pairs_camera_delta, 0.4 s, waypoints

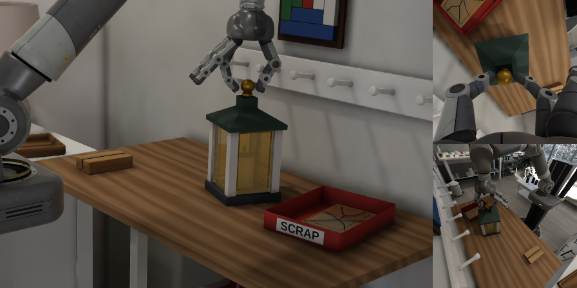R 75 -146 1686, -4 97 25, -98 0 -18, 39, tips 0 -32 176, 30 125 157, 0 30 178, -30 125 157. Camera 561, 4 -97 -25

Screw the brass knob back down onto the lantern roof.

position x=+0 y=+1 z=+0 rotation rx=-0.2 ry=+4.8 rz=+1.3 grip=-9 thumb thumb_x=+0 thumb_y=+6 thumb_z=+0 index index_x=+0 index_y=+0 index_z=+0 middle middle_x=+0 middle_y=-4 middle_z=+0 ring ring_x=+0 ring_y=+0 ring_z=+0
